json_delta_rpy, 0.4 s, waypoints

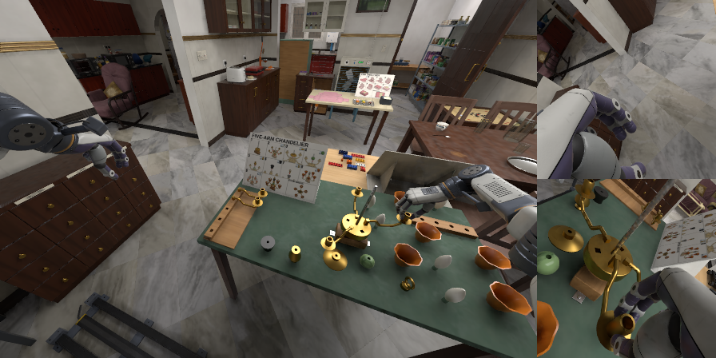R 565 -522 939, -2 7 -100, 30 95 6, 16, tips 15 31 124, 24 62 126, 6 61 125, -10 43 56, -22 42 51. L 538 421 1178, 9 1 -100, -98 -18 -9, 34, tips 15 -22 124, 24 -71 125, 7 -71 126, -10 -40 66, -21 -39 59. Base. Head 0 40. Camera 135 0 1477, 77 0 -64, 0 -100 0

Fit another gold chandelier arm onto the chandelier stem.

{"right": {"position": {"x": -2.7, "y": 1.0, "z": -6.7}, "rotation": {"roll": -2.3, "pitch": 0.0, "yaw": 0.0}, "grip": 0.01, "thumb": {"thumb_x": 1.4, "thumb_y": 14.2, "thumb_z": -4.5}, "index": {"index_x": -2.5, "index_y": -11.3, "index_z": -3.2}, "middle": {"middle_x": 0.0, "middle_y": -4.8, "middle_z": -1.9}, "ring": {"ring_x": -0.1, "ring_y": 0.2, "ring_z": 0.0}, "little": {"little_x": 0.3, "little_y": 0.0, "little_z": -0.1}}, "left": {"position": {"x": -0.2, "y": -0.1, "z": 0.1}, "grip": 0.36, "thumb": {"thumb_x": 0.1, "thumb_y": -0.1, "thumb_z": 0.0}, "index": {"index_x": -0.1, "index_y": 0.1, "index_z": -0.4}, "middle": {"middle_x": 0.0, "middle_y": 0.1, "middle_z": 0.0}, "ring": {"ring_x": 0.0, "ring_y": 0.1, "ring_z": 0.0}, "little": {"little_x": 0.2, "little_y": 0.0, "little_z": 0.0}}}
